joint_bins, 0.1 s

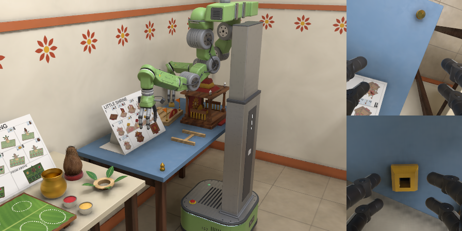R joints 14 24 21 39 149 102 16, 579 -322 58, 0 0 -100, -47 88 0, 57, tips 19 -37 147, 18 36 147, -18 36 147, -18 -37 147. L joints 74 -26 79 60 61 -149 -88, 182 561 234, 0 0 -100, -27 96 0, 92, tips 19 54 147, 18 -54 147, -18 -54 146, -18 54 147. Torso joints 756. Base. Camera -803 1960 895, 48 -81 -34, -86 -51 0

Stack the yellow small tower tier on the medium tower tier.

128 132 122 122 133 117 134 116 128 128 128 128 128 128 128 128 128 128 128 128 128 128 126 129 127 129 127 186 128 128 128 128 128 128 128 128 128 128 128 128 130 128 128 128
